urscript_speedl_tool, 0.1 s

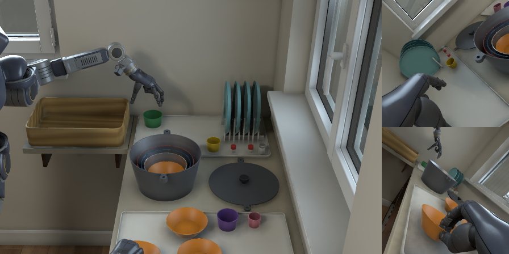R -170 1136 1128, 15 90 41, 32 -43 84, 0, tips 15 43 123, 23 54 125, 7 55 125, -10 40 59, -21 40 53. L -171 1015 1889, -1 100 0, -100 -1 8, 96, tips 15 10 124, 24 -104 125, 6 -104 125, -10 -40 66, -22 -39 59. Base. Camera 1206, 0 51 86, 100 -1 0

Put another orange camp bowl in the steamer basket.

speedl(in_tool([0.017, 0.153, -0.136, 0.00, 0.00, 0.00]), a=5) # right
rq_move(255) # right
set_thumb([0.000, 0.000, 0.000]) # right
set_index([0.000, 0.000, 0.000]) # right
set_middle([0.000, 0.000, 0.000]) # right
set_ring([0.001, 0.005, -0.011]) # right
set_little([-0.003, 0.005, -0.009]) # right
speedl(in_tool([0.000, 0.000, 0.000, 0.00, 0.00, 0.00]), a=5) # left
rq_move(0) # left
set_thumb([0.000, 0.000, 0.000]) # left
set_index([0.000, 0.000, 0.000]) # left
set_middle([0.000, 0.000, 0.000]) # left
set_ring([0.000, 0.000, 0.000]) # left
set_little([0.000, 0.000, 0.000]) # left
set_base([0.000, 0.000, 0.00])
